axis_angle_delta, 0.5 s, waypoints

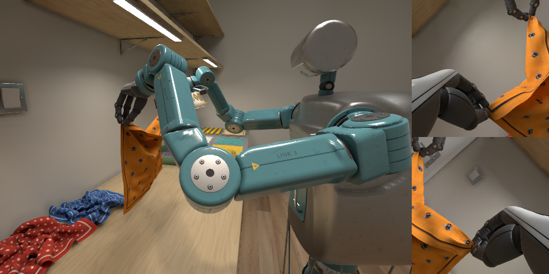R 651 -132 1139, 42 0 -91, 83 40 39, 0, tips 15 43 122, 21 56 124, 4 57 124. L 650 133 1134, 41 -1 -91, -80 48 -37, 0, tips 16 -43 122, 21 -56 124, 4 -55 124. Base. Camera 310 653 1220, 19 -96 -22, -98 -20 1

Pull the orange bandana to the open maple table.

right position: 0.2 -0.3 -0.2; rotation: 0.78 0.62 0.04 0.3; gripper: 0.0; thumb: 0.0 0.5 -0.2; index: 0.0 -0.5 -0.2; middle: 0.0 -0.1 0.0
left position: 0.2 -0.3 -0.1; rotation: 0.79 0.61 0.02 0.2; gripper: 0.0; thumb: 0.1 -0.6 -0.2; index: -0.1 0.6 -0.2; middle: 0.0 0.0 0.0
base: 0.2 -0.2 0.0
